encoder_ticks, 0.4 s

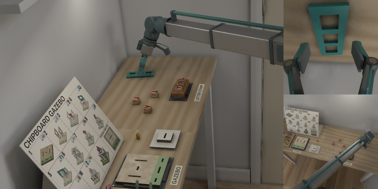R joints 34 85 256 239 16 -69 -46, 924 -518 838, 37 6 -93, -16 99 0, 70. Torso joints 638. Base. Camera 307 1369 1805, 28 -83 -49, -96 -25 -11
2434,3018,256,239,2228,1259,1520,70,638,0,0,2048

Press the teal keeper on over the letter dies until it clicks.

2431,3005,259,243,2229,1273,1519,70,638,0,0,2048
